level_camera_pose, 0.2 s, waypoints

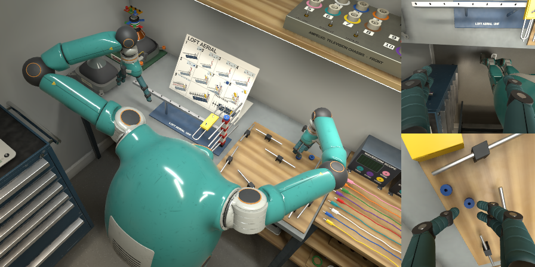R 525 1119 803, -1 100 0, -83 0 -56, 32, tips 0 -25 145, 12 24 147, -12 24 147. L -205 852 877, 0 100 0, 80 0 -60, 126, tips 0 75 145, 12 -74 147, -12 -74 147. Base. Camera 1186, 5 78 62, 100 -6 0
R631780451499600500417500444032t500500500i500500500m500500500 L449713469500600500580500440126t500500500i500500500m500500500 B500500500

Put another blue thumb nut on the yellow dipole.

R631783451499600500417500444032
